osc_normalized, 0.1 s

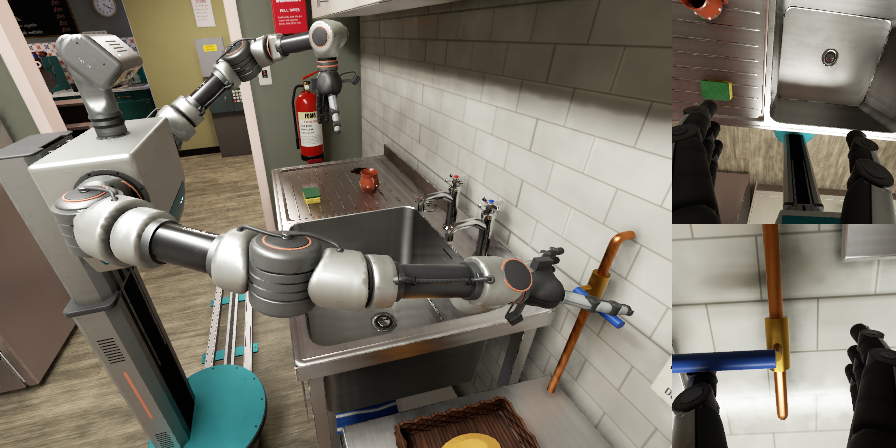R 920 -484 444, 99 -2 -17, 1 100 -3, 126, tips 0 -79 144, 23 74 147, 0 74 147, -23 74 147. L 592 162 636, 0 0 -100, 0 -100 0, 126, tips 0 76 145, 23 -74 147, 0 -74 147, -23 -74 147. Base. Camera 374 -857 886, 17 85 -51, 97 -24 -6

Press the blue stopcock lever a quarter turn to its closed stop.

[0.003, 0.003, -0.010, 0.000, 0.000, 0.000, -1.00, 0.000, 0.000, 0.000, 0.000, 0.000, 0.000, 0.000, 0.000, 0.000, 0.000, 0.000, 0.000, 0.000, 0.000, 0.000, 0.000, 0.000, 0.000, -1.00, 0.000, 0.000, 0.000, 0.000, 0.000, 0.000, 0.000, 0.000, 0.000, 0.000, 0.000, 0.000, 0.000, 0.000, 0.000]
